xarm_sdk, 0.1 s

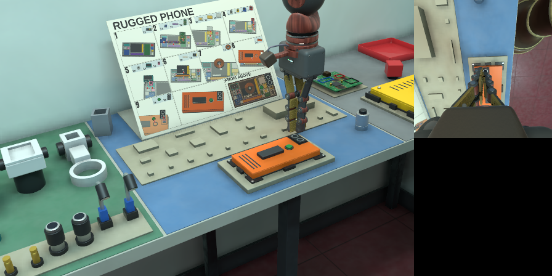R 405 290 68, 0 0 -100, -99 -12 0, 0. Camera -375 778 545, 83 -29 -48, -36 -93 -6
arm.set_servo_cartesian([404.8, 289.9, 68.2, -179.8, -0.2, -83.2])
arm.set_gripper_position(0)

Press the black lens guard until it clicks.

arm.set_servo_cartesian([385.7, 296.6, 96.8, -180.0, -0.1, -83.1])
arm.set_gripper_position(251)
